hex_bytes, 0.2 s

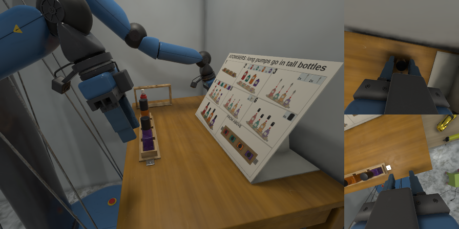R -98 162 306, 30 95 2, 6 0 -100, 41. L 211 289 826, 31 95 6, 18 0 -98, 41. Base. Camera 315, -2 40 92, 100 5 0

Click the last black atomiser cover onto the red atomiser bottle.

800800800800800800912807809807800800800FE2800800800
